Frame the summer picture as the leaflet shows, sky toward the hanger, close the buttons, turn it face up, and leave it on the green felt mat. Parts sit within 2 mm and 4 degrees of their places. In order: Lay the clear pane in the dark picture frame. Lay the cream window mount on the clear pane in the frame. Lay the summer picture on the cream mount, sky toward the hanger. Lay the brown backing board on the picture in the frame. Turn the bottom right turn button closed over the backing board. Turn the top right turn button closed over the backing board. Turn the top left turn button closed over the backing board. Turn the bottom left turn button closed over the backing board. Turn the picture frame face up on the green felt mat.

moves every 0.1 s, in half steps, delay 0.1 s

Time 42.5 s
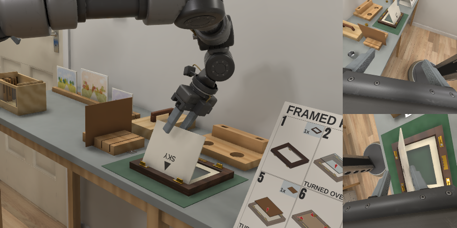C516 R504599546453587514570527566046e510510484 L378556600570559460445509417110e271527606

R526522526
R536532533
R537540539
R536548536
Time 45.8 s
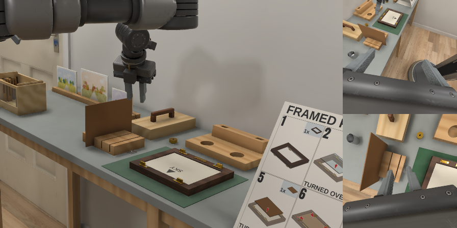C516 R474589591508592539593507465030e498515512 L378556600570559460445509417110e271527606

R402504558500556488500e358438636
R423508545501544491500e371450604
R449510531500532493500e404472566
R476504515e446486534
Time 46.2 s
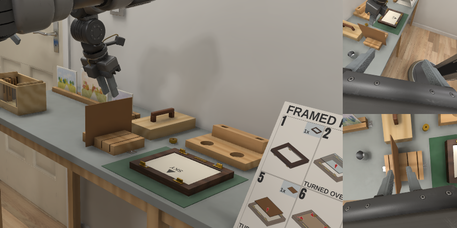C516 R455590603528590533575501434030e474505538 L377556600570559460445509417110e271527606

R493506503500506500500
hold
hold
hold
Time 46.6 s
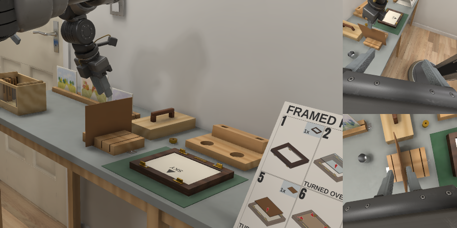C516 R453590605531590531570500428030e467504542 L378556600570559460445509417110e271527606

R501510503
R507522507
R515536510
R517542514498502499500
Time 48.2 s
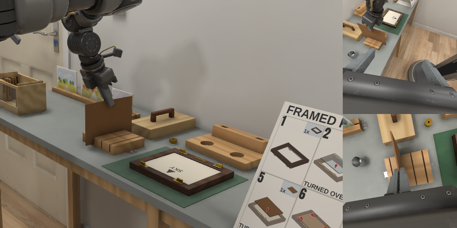C516 R456598608532590530569500428002e466510543 L378556600570559460445509417110e271527606

R542446458507526500500e526442474
R563460436510540499500e538450465
R578480422513548502500e547460457
R585492415516552501500e552474453
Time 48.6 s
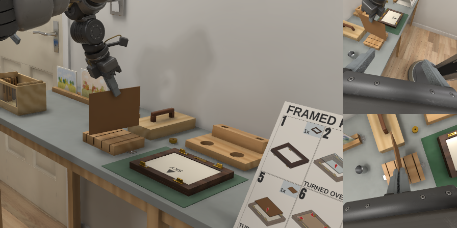C516 R463589601536589529557504418003e472500538 L378556600570559460445509417110e271527606

R586498413516552501500e554484451
R583500414516552501500e549486451
R584502412515552503500e545480450
R584502412515552503500e544484448
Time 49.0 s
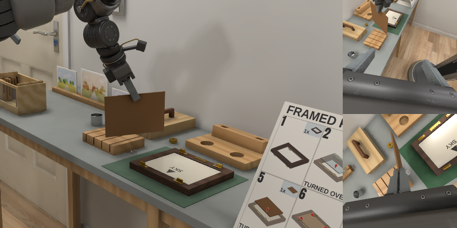C516 R481588582545586525522516404002e484495526 L378556600570559460445509417110e271527606

R584502412513552502500
R584504412514552500500
R583506414516552501500
R580506414516552501500
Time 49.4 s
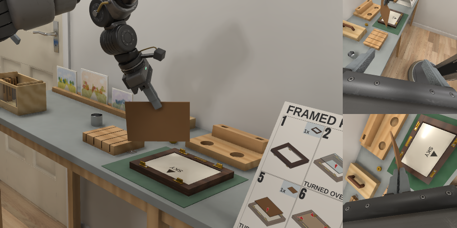C516 R496588567551584517492525403002e492495518 L378556600570559460445509417110e271527606

R573510421516552501500
R560514434514548500500
R537518458512538500500
R518516480507526500500e504508498
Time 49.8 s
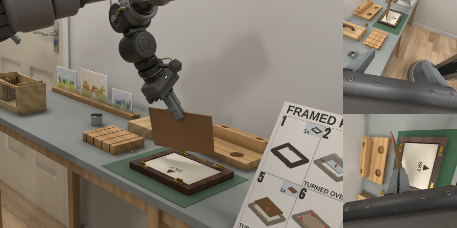C516 R510591551555583508459535415002e500498506 L378555600570559460445509417110e271527606

R506508494504514501500e496498507
R500502500e497498505
R498500499500502500500
hold
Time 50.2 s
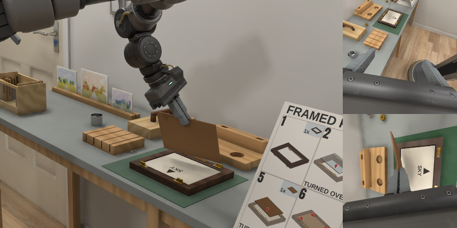C516 R513593549555583504449538422002e500499506 L378556600570559460445509417110e271527606

hold
R501510498
R501522498
R501526498
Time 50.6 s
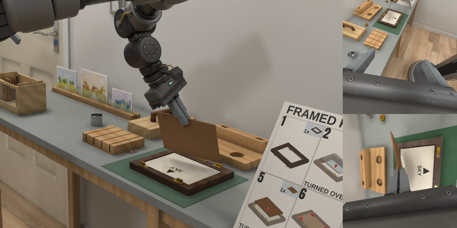C516 R513594549555583504449538423002e500500506 L378556600570559460445509417110e271527606

R502524501
R503518507500506500500
R503512509500512500500
R505504518500520500500
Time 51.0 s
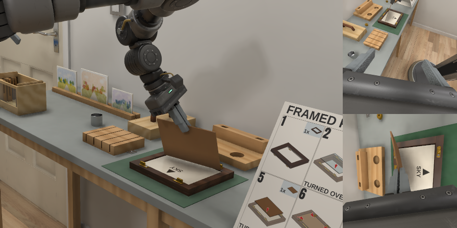C516 R513599549555583502447537424002e499503509 L378556600570559460445509417110e271527606

R507500522500526500500
R509500523500526500500
R507500519500522500500
hold
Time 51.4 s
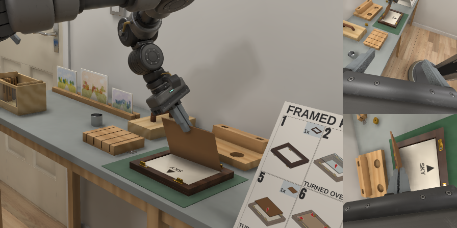C516 R515599552555583494437537432002e497505514 L378556600570559460445509417110e271527606

R502500504503504499500
R500500500
hold
hold
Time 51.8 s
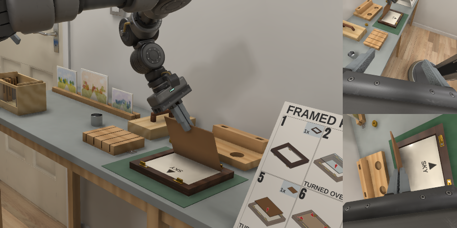C516 R515599554555583492433537436002e495505516 L378556600570559460445509417110e271527606

R500500500500500500540
hold
hold
R500500500
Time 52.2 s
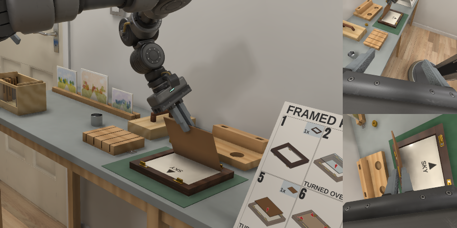C516 R515599554555583492433538436023e495505516 L378556600570559460445509417110e271527606

hold
hold
R494504494e497496505
R484514485e493488507
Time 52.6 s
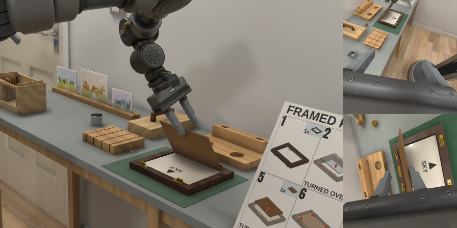C516 R515599554555583492433538436042e495505516 L378556600570559460445509417110e271527606

R472526474e491494511
R464540464
R460550462
R465558465
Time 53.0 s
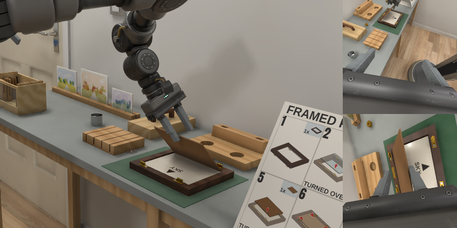C516 R510604550555583492433538436042e494505517 L378556600570559460445509417110e271527606

R471558471
R479554481
R484546487
R489536491
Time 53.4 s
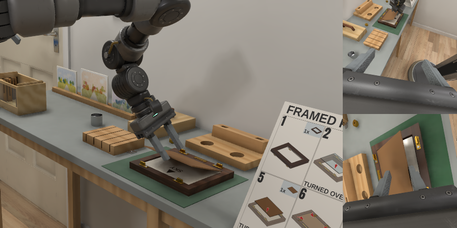C516 R504616544555583492433538436043e493515520 L378556600570559460445509417110e271527606

R492524490
R492512490
R489504491
R491500492
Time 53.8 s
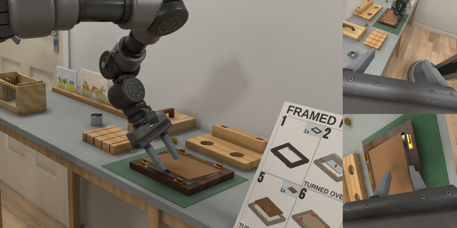C516 R503620542555583492433538436042e493517520 L378556600570559460445509417110e271527606

R493500493
hold
hold
hold
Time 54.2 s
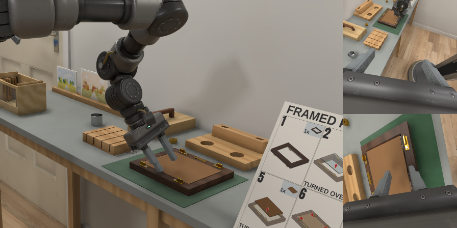C516 R501620541555583492433538436042e493518520 L378556600570559460445509417110e271527606

R504492491501500510500
R510486478501498524476
R522490455504494548500e580460364
R530498436507490569500e591474306
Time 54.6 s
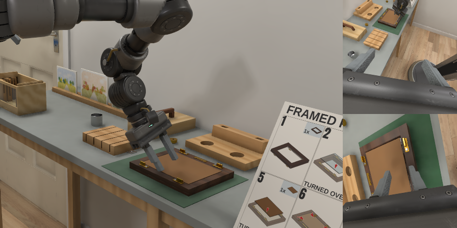C516 R502619538546588492430531435042e501513508 L377556600570559460445509417110e271527606

R532510433509490573500e575510298 Le500498500
R527520444510490564500e547538337
R519524464507494540500e518538407
R506520487
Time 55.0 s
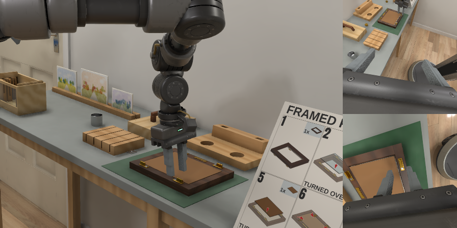C516 R508621527507600498427504432024e511515480 L378555599570559460445509417110e271527606

R500512500
R497506501
hold
hold
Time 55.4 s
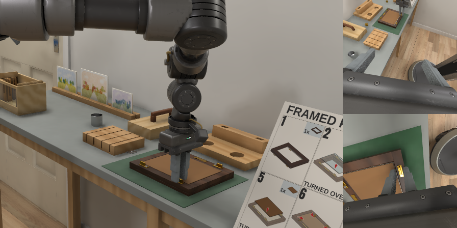C516 R508623526500600500427500431018e512518476 L377556600570559460445509417110e271527606

hold
R499500502500500500482
R499498502
hold
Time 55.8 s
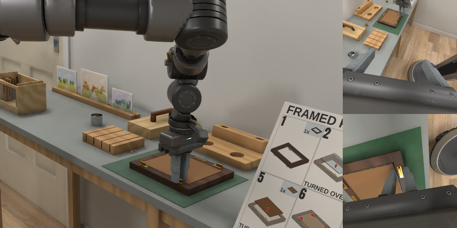C516 R508624525500600500427500431018e512518476 L378556600570559460445509417110e271527606

hold
hold
hold
R500502500500492500500
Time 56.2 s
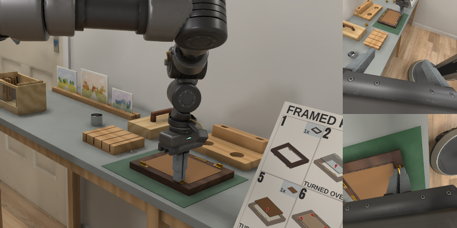C516 R508623525500600500428500431004e512518476 L378556600570559460445509417110e271527606

R502504501500472500500
R504506505500444500500e499512502
R504506508500414500500
R503506509500392500500
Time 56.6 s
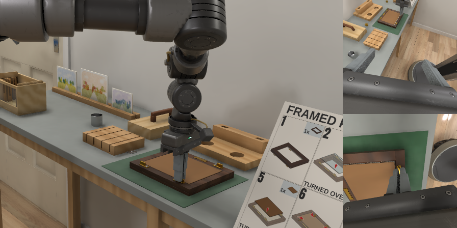C516 R509623526500600500446500416004e512519476 L377556600570559460445509417110e271527606

R502506511500382500500
R500506512500380500500e498504511 Le501500498
R498506511500380500500e498504511
R496506509500386500500e497506508
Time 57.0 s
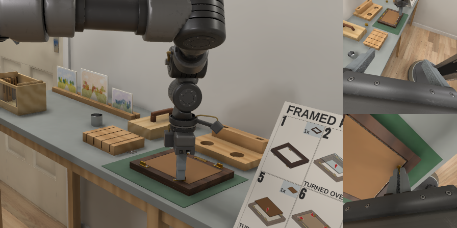C516 R509623528500600499520499402004e511519478 L378555600570559460445509417110e271527606

R496506507500406500500e498506506
R497506505499436502500
R499506502501466503500
hold
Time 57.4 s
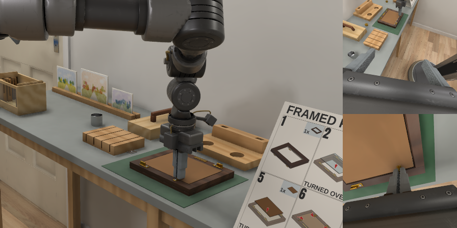C516 R508623529500600499568499427004e511519479 L378556600570559460445509417110e271527606

R501506498500496500500
hold
hold
R500500500500500500500
hold
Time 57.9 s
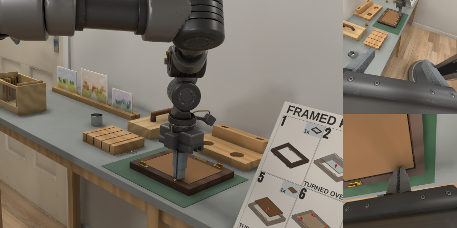C516 R508623529500600500570500429004e511519479 L377556600570559460445509417110e271527606

hold
hold
R500500500500500500515
hold
hold
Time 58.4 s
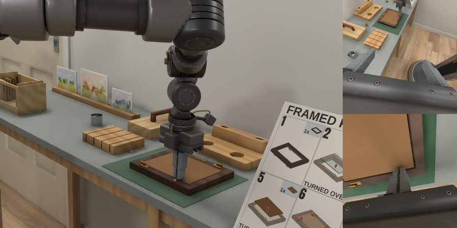C516 R508623529500600500570500428004e511519479 L378556600570559460445509417110e271527606

hold
R500500500
R502496501500496500500
R503488502500494500500
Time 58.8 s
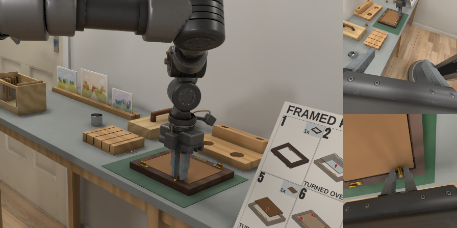C516 R509623529500600500571500429019e511519479 L378556600570559460445509417110e271527606

R515480510500474500500
R531478525500448500500
R548482539500422500500
R559486548500408500500
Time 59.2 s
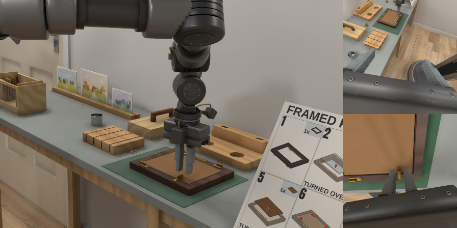C516 R514620534500600500589500454019e510517483 L378555600570559460445509417110e271527606

R564492552500398500500
R564498552500396500500e480508563
R564504552501396498500e479520565
R564508552501396498500e473532571
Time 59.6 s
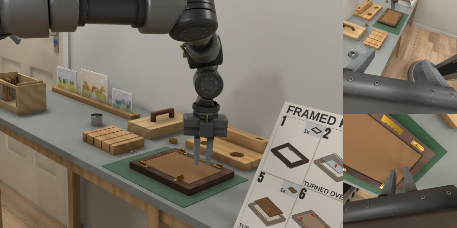C516 R527619544499600499598501521019e507518495 L378555600570559460445509417110e271527606

R559514546501406498500
R548518536500424500500
R531520523500450500500e471534551
R514520512
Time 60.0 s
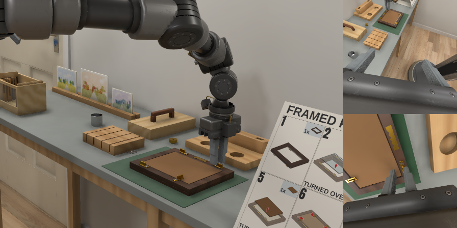C516 R536622551499600499576501565019e502522506 L378556600570559460445509417110e271527606

R503516502
R501506498501500498500
R501500498
hold
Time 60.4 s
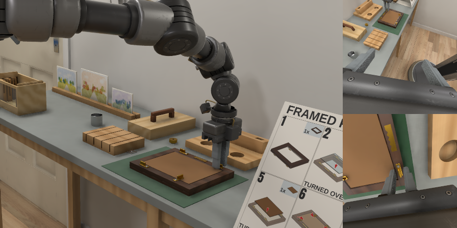C516 R537624551500600500572500569019e500526509 L378556600570559460445509417110e271527606

hold
R500500500500500500482
R500500500
hold
hold
